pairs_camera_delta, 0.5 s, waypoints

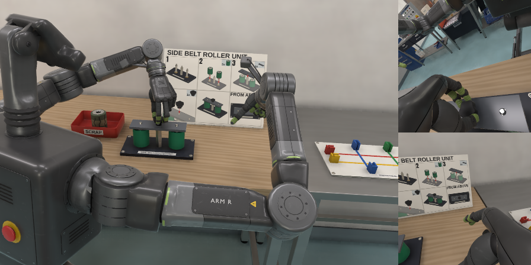R 133 -56 1007, -52 54 66, 54 -39 74, 96, tips 15 -10 124, 23 102 126, 7 104 125, -10 41 66, -21 39 60. L -136 -51 1126, -6 87 50, -42 -47 78, 24, tips 24 -28 124, 25 -67 125, 4 -65 125, -10 -43 56, -22 -42 51. Base. Camera 643, 5 -87 -49

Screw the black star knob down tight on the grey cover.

R: position x=+0 y=+0 z=+0 thumb thumb_x=+0 thumb_y=+0 thumb_z=+0 index index_x=+0 index_y=+2 index_z=-1 middle middle_x=+0 middle_y=+0 middle_z=+1 ring ring_x=+0 ring_y=+0 ring_z=-1 little little_x=+0 little_y=+0 little_z=+0 | L: position x=+0 y=+0 z=+0 rotation rx=-0.2 ry=+0.6 rz=+0.3 grip=+5 thumb thumb_x=+0 thumb_y=+3 thumb_z=+0 index index_x=+0 index_y=-3 index_z=+0 middle middle_x=+0 middle_y=-3 middle_z=+0 ring ring_x=+0 ring_y=+0 ring_z=+0 little little_x=+1 little_y=+1 little_z=+1 | base forward=+0 left=+0 turn_left=+0.0
